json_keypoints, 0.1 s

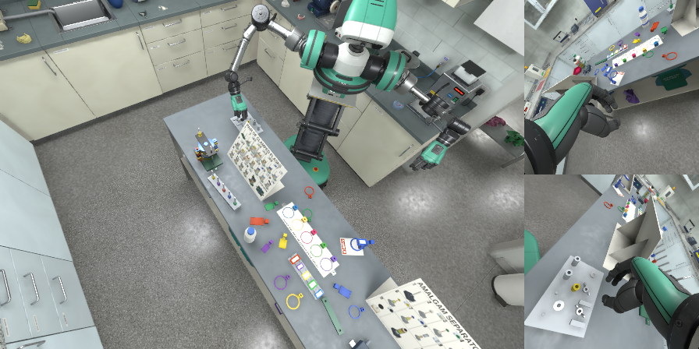R 308 -486 121, 0 -1 -100, 72 69 0, 26, tips 15 26 125, 24 67 126, 6 68 126, -10 40 66, -21 39 59. L 467 401 321, 0 0 -100, -92 39 0, 18, tips 15 -31 124, 23 -64 125, 6 -63 125, -10 -40 66, -22 -39 59. Base. Camera 1215 -227 1214, -46 -3 -88, -27 96 10
{"right": {"points": [307.8, -485.4, 240.6, 291.5, -502.3, 120.7, 324.8, -470.3, 120.5], "thumb": [14.8, 26.3, 124.6], "index": [23.7, 67.3, 125.7], "middle": [5.9, 67.6, 125.5], "ring": [-9.8, 40.2, 66.0], "little": [-21.1, 39.3, 59.3]}, "left": {"points": [467.4, 401.3, 441.3, 450.0, 408.8, 321.3, 484.9, 394.1, 321.3], "thumb": [15.1, -30.6, 124.1], "index": [23.3, -63.7, 125.5], "middle": [6.4, -63.3, 125.2], "ring": [-9.7, -40.2, 66.1], "little": [-21.5, -38.9, 59.3]}, "base": [0.0, 0.0, 0.000]}

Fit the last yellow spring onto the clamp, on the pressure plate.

{"right": {"points": [276.1, -461.2, 210.3, 262.4, -480.8, 90.4, 288.0, -442.3, 90.2], "thumb": [14.9, 26.2, 124.6], "middle": [5.9, 67.7, 125.5], "ring": [-9.5, 40.1, 66.4], "little": [-21.6, 40.0, 58.5]}, "left": {"points": [467.3, 401.1, 441.5, 449.9, 408.7, 321.5, 484.8, 393.9, 321.5], "thumb": [15.1, -29.9, 124.2], "index": [23.7, -64.0, 125.5], "ring": [-9.8, -40.3, 65.9], "little": [-21.1, -39.2, 59.4]}}
